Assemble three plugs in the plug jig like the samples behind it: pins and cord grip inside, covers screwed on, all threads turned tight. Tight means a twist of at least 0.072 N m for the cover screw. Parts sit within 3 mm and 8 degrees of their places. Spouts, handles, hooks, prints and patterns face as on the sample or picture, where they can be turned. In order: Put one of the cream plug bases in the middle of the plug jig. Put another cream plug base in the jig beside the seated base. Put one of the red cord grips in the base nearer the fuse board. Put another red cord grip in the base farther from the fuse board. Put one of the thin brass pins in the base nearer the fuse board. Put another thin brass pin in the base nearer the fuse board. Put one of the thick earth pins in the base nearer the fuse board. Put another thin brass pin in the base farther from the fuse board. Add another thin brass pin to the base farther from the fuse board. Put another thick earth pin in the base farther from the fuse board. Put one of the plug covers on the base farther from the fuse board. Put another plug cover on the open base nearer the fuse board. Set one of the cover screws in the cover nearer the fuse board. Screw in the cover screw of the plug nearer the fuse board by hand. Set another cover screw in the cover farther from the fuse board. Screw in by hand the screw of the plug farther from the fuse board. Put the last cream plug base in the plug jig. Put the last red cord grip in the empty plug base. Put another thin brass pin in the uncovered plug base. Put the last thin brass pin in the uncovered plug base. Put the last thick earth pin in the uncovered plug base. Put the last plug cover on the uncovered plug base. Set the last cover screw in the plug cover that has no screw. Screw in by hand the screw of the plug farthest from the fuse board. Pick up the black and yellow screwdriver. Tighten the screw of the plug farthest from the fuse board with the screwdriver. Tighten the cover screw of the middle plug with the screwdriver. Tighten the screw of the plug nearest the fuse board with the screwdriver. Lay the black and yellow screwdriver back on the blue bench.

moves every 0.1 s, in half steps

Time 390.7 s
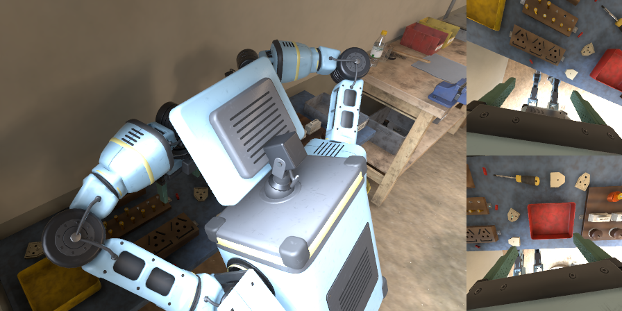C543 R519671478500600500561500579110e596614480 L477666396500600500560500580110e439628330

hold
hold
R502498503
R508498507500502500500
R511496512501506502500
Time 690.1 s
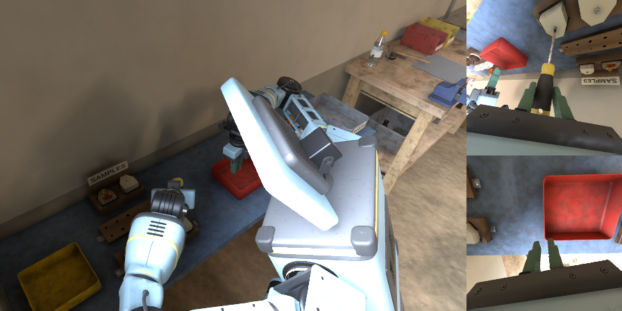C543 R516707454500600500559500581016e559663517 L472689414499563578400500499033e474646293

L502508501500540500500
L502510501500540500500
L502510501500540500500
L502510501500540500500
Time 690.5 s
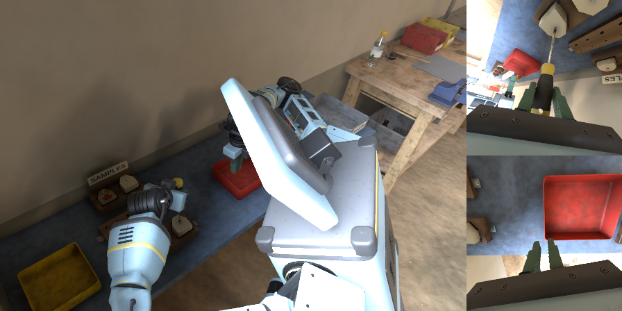C543 R516706454500600500559500581016e559663517 L473689413524563574405500531032e471657295

L502510501500536500500
L502510501502528499500
L502508501502516499500
hold
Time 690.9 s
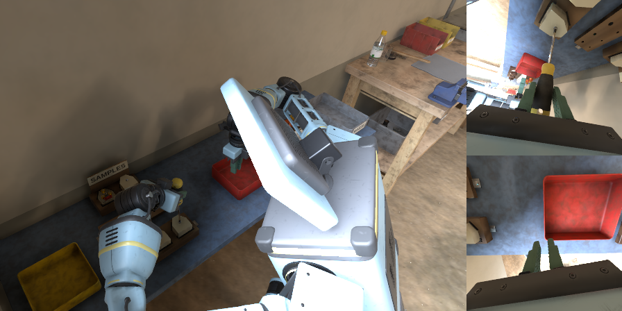C543 R516706454500600500559500581016e559663517 L473689413536562570411500545032e469663299

hold
L501510502500512500500
L501508502500524500500
L502508501500532500500
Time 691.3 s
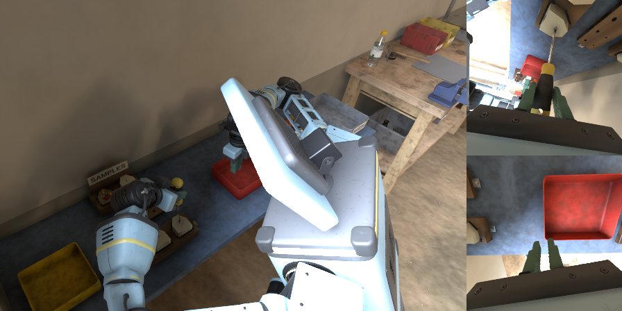C543 R516706454500600500559500581016e559663517 L473689413543563565416500555032e468664301

L502508501500536500500
L502508501500540500500
L502508499500542500500
L502508499502540501500e494506550
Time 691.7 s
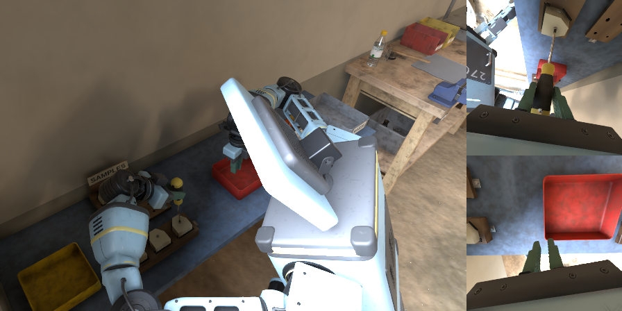C543 R516706454500600500559500581016e559663517 L473689413559563551435500576032e466667311

L502508499502540501500e497502555
L502508499500540500500
L502508501500540500500
L501508498500540500500
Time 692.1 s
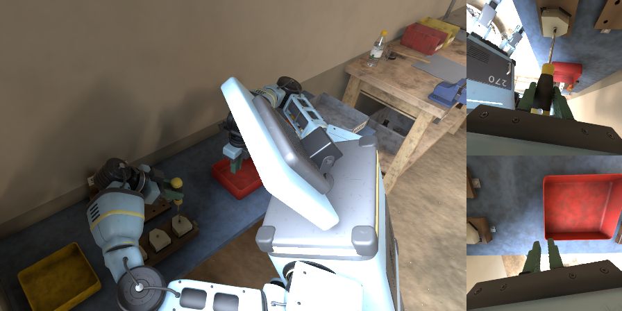C543 R516707454500600500559500581016e559663517 L473689413571563532459500591032e466667323

L502508499502542501500
L502508499502542499500
L502508499501540498500
L502508499500534500500
